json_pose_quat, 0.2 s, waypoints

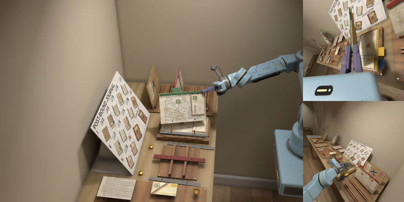R 514 -206 180, 89 42 -16, 27 -79 -54, 5. Base. Camera 455 1250 1240, 17 -78 -61, -98 -17 -5
{"arm": {"position": [0.514, -0.206, 0.180], "rotation": [0.317, -0.761, 0.054, -0.563], "gripper": 0.005}, "base": [0.000, 0.000, 0.000]}

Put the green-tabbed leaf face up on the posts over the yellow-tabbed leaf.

{"arm": {"position": [0.511, -0.211, 0.163], "rotation": [0.391, -0.726, 0.161, -0.542], "gripper": 0.000}}
